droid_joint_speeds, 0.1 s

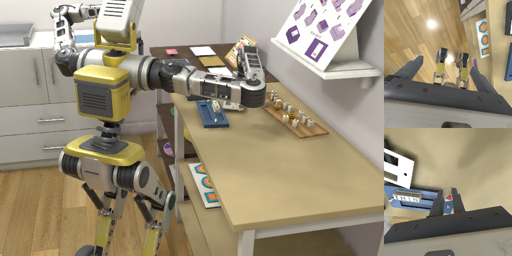R joints 110 97 -100 119 -81 100 -117, 293 -412 90, -5 9 -99, -63 -77 -4, 19. L joints 119 38 -88 118 119 -97 82, 323 111 210, 0 0 -100, 0 -100 0, 110. Torso joints 303. Base. Camera -1329 -827 792, 84 32 -44, 36 -93 1

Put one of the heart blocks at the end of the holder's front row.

[-0.10, -0.27, 0.00, 0.13, 0.12, 0.14, -0.25, 0.91, 0.00, 0.00, 0.00, 0.00, 0.00, 0.00, -0.01, 0.00, 0.000, 0.000, 0.000, 0.00]
